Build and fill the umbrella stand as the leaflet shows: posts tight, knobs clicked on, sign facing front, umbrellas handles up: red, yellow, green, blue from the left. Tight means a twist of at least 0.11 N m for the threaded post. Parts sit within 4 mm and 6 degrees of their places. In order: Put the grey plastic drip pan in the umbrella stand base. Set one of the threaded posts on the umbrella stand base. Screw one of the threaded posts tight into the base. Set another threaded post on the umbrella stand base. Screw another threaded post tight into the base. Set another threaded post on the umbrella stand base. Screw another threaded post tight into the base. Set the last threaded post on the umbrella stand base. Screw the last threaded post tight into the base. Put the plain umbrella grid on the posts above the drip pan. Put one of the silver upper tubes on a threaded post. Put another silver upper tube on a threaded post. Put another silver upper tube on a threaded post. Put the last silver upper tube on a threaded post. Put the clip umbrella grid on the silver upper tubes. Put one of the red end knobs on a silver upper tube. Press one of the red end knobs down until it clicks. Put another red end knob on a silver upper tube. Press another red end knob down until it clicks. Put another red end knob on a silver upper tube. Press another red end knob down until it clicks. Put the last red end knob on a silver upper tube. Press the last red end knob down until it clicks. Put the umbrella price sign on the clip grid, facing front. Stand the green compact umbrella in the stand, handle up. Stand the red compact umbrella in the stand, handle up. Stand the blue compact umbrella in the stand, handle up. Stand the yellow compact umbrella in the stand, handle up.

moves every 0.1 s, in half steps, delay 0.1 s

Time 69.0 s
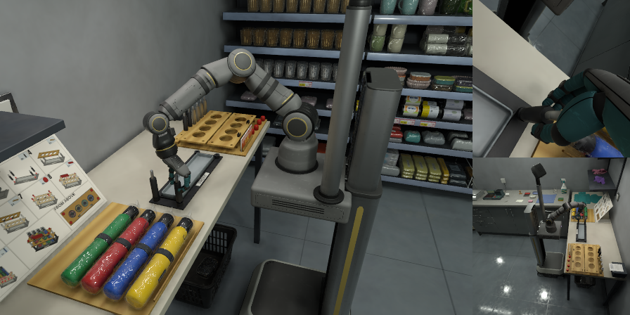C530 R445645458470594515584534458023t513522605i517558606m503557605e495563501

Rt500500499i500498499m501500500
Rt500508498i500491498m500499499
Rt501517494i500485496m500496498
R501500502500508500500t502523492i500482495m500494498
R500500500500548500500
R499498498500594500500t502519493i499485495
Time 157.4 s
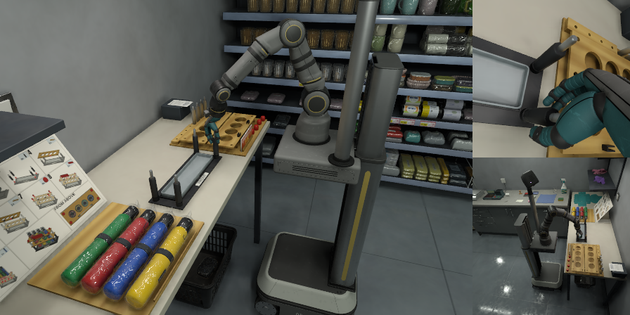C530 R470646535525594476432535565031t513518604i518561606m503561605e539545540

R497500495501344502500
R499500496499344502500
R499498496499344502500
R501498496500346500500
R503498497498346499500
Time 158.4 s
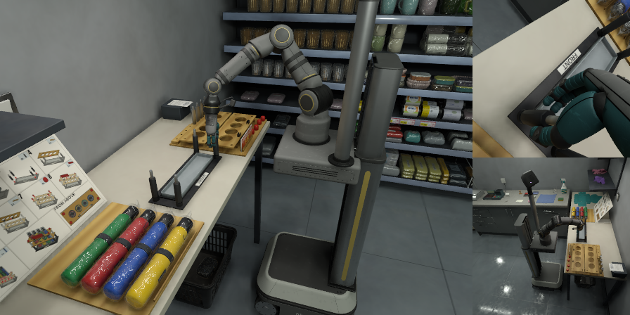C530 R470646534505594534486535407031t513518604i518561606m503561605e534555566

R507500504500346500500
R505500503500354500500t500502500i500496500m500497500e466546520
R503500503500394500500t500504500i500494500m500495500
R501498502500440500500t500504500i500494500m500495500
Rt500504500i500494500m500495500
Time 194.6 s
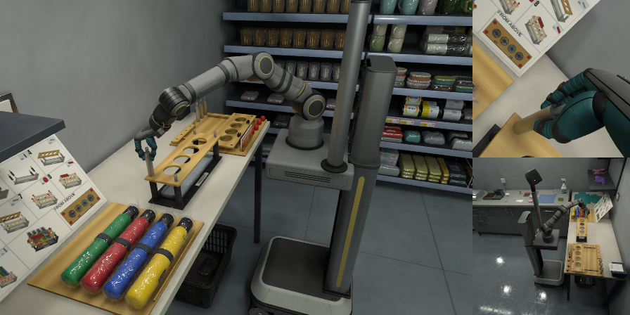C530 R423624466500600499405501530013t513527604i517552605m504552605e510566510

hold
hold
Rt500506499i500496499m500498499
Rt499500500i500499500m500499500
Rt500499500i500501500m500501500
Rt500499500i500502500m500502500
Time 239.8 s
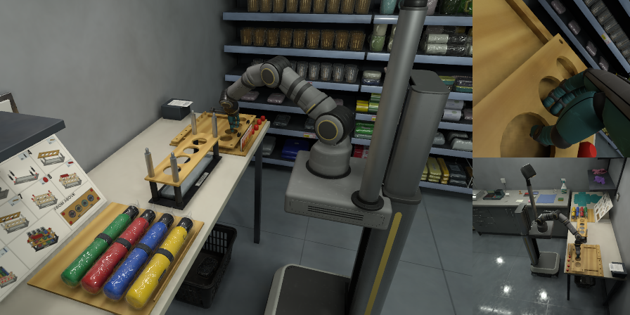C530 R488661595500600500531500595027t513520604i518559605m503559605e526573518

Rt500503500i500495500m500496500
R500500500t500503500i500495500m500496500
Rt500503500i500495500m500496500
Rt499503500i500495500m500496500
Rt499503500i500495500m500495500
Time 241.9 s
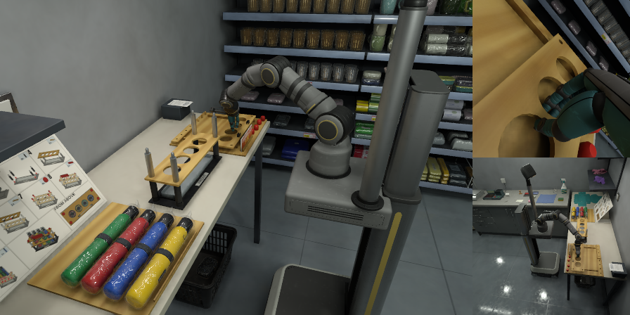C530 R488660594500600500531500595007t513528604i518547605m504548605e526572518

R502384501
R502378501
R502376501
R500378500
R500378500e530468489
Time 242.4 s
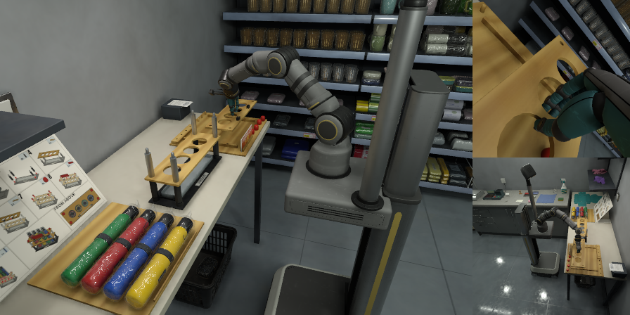C530 R488638595500600500531500595007t513528604i518547606m504547605e532563514

R501378498500500500500e527472491
R499380496e523476490
R489392472e516476479
R475410446e510476470
R461440415
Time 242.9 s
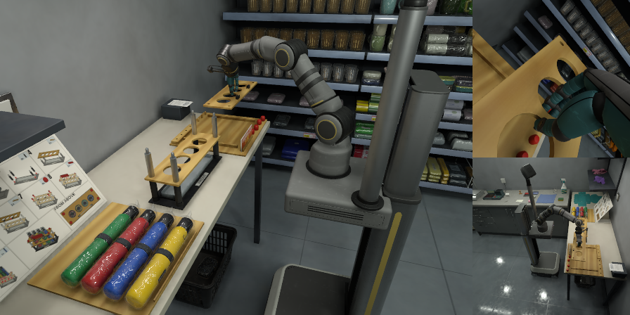C530 R488614594500600500531500595007t513528604i518547606m504547605e537557512

R452468392
R447488380
R444496375
R445498373501502498500
R445500373
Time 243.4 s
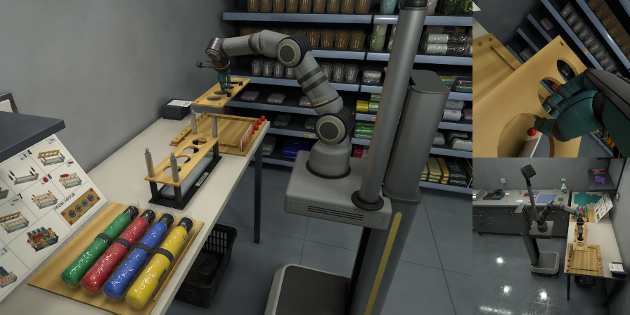C530 R478607573500600500531500595007t513528604i518547606m504547605e537552502

R445500373
R445500373
R445500373500500500500
R445500373
R445500373501500498500
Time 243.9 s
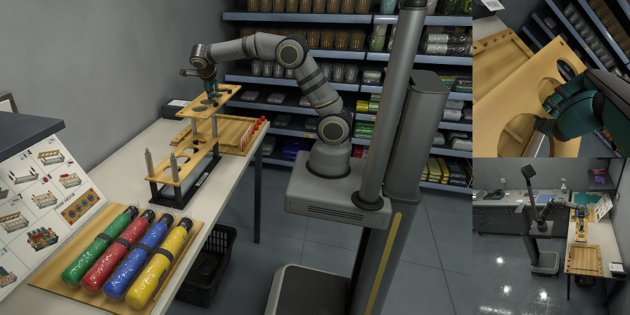C530 R467607547501600501532499595007t513528604i518547606m504547605e534551494

R445498373
R445498373
R445500373
R445500373
R448502378
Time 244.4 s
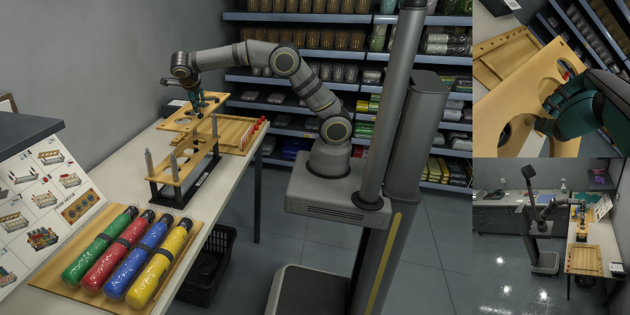C530 R456607521502600502531498595007t513528604i518547606m504547605e527555486

R456514399500500500500
R468524425
R482522458
R491512479500500500500
R497504495
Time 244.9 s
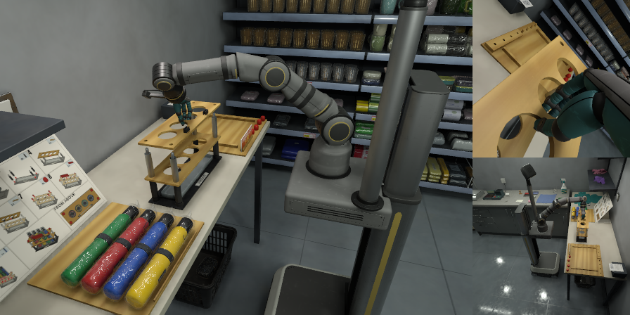C530 R447610502502600502532497595007t513528604i518547606m504547605e519563479

hold
hold
hold
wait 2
R501498502
hold
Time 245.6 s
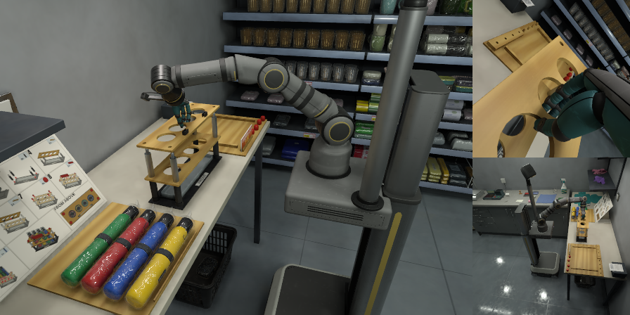C530 R447611501502600502532497595007t513528604i518547606m504547605e518564479

hold
R503498503499500502500
R506500502499498504500
R506506500500496506500m500497499e516482509
R506508500
R504512501
R501510502499498502500
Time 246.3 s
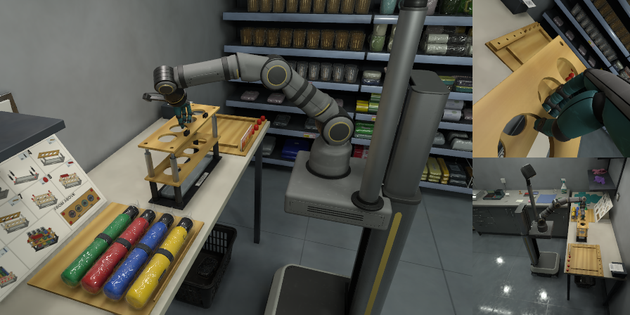C530 R447612501499600502530498595007t513528604i518548606m503548606e521562480

R501510502
R501510502
R500510500
R500510500
hold
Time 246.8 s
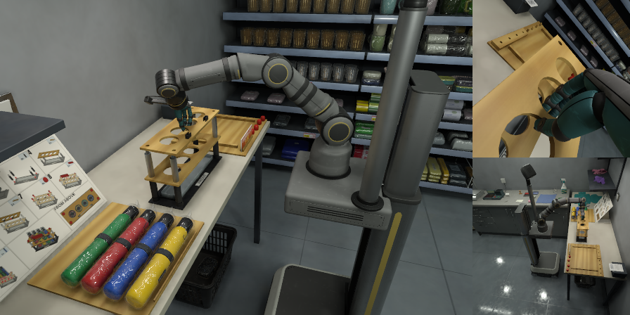C530 R448614501499600502530498595007t513528604i518548606m503548606e521561480

R501502502
hold
hold
hold
R501490502
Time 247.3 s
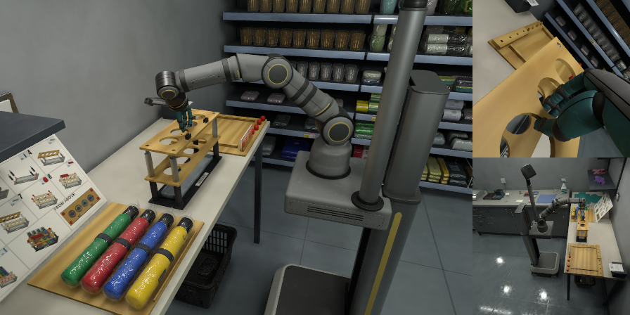C530 R448615501499600502530498595007t513529604i518548606m503548606e521561480

R501482502
R500476500
R500476500
R500482500
hold
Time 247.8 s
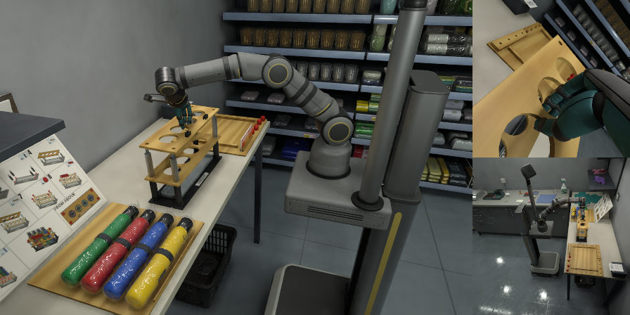C530 R447612501499600502530498596007t513529604i518548606m503548606e521561480

R501494502
hold
hold
hold
R500498500501502498500
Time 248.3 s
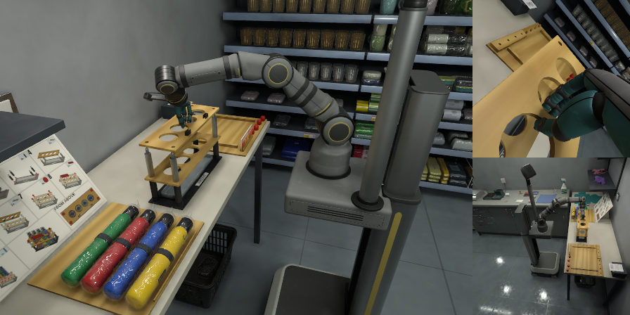C530 R448611501499600502530498596007t513529604i518548606m503548606e521561480

R500498500501502496500
R498504499501502496500
R498508499501502496500
R500510500
R500510500
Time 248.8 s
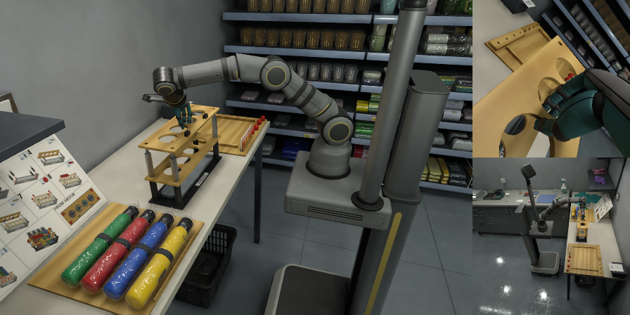C530 R447612501501600503531497595007t513529604i518548606m503548606e520563480

R501510502
R501510502
R501510502
R499508502
Rt500511496m500495498
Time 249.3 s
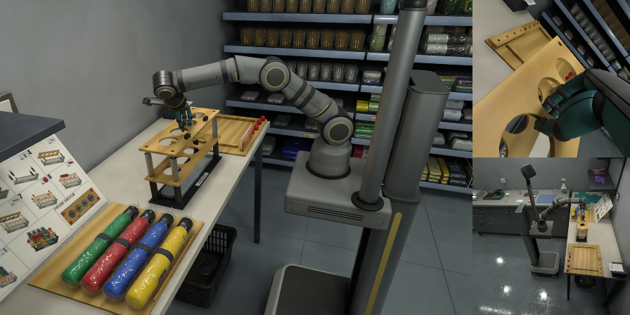C530 R447615501501600503531497595007t513529604i518548606m503548606e519563480

R499502502
hold
hold
R502502501
R502504501
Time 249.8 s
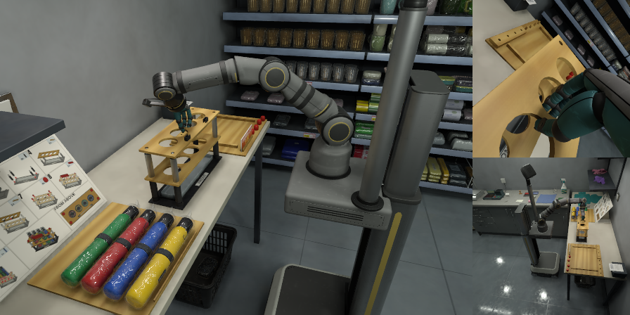C530 R447615501501600503531497595007t512529604i518548606m503548606e519564480

R502508501
R501512502
R501514502
R501514502
hold
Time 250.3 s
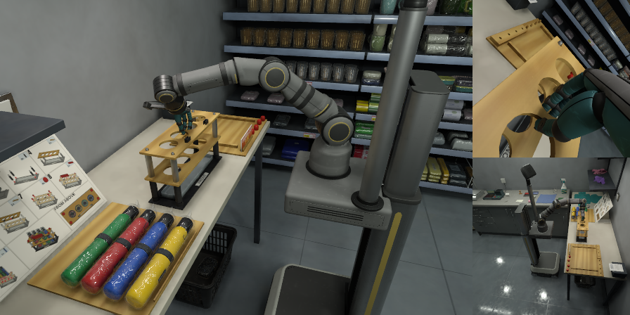C530 R447618501501600503531497595007t512529604i518548606m503548606e519564480

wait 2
Rt501508497i500495498m500497498
R500500500t500503499i500498499m500499499
Rt500499500i500501500m500501500
Rt500499500i500501500m500501500
Rt500498500i500502500m500502500
R501500502t500498500i500502500m500503500
Rt500495500i500507500m500507500
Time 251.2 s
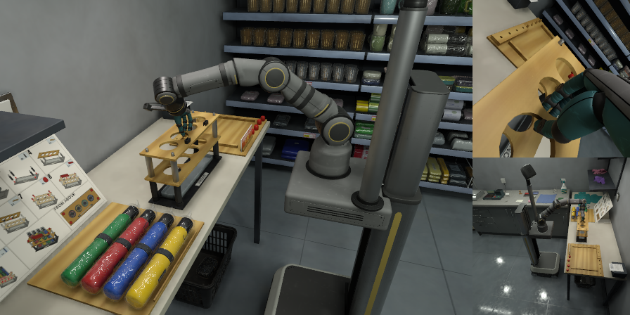C530 R447619500501600503531497595010t513527604i518550606m503549606e519564480

Rt500492500i500510500m500510500
Rt500494500i500508500
hold
Rm500501500
hold
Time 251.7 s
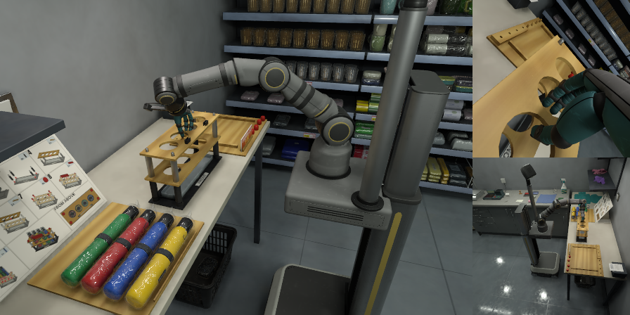C530 R447619501501600503531497595028t512519604i518560606m503560606e519564480

R499494502
R503470505500498500500
R507446512500496500500t500498501i500502500m501502500
R526436536500482500500t500494501i500506500m501506500
R545446564500468500500t500494500
R568464595498452499500m500504500
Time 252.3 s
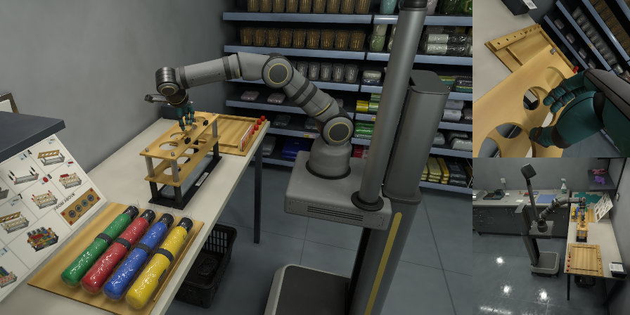C530 R449611504501600503526497597035t512516605i518563606m504563606e521561480

R585482616498442499500
R594492629498436499500
R599498632501432498500
R601504634501430498500
R601512634501432498500
